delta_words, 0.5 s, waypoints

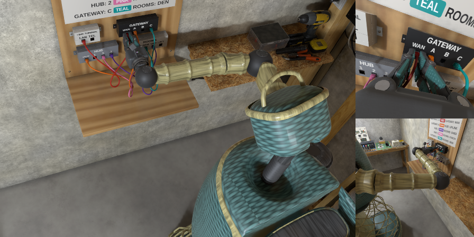R -70 1128 1150, -37 9 93, 93 0 37, 12. Base. Camera 2260, 10 82 56, 99 -12 0

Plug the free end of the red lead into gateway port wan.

R left 2 down 2 away 5 tipaway 1 close 12 B500500500
